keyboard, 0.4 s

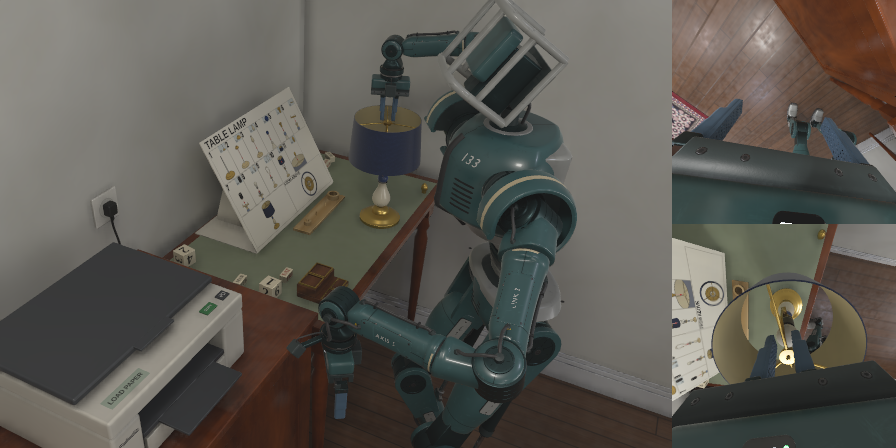R 186 821 1909, 0 100 0, 100 0 -6, 22. L 37 1005 974, 0 100 -1, -13 1 99, 110. Base. Camera 1885, 2 54 84, 100 -4 0

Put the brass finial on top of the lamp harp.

R> r17
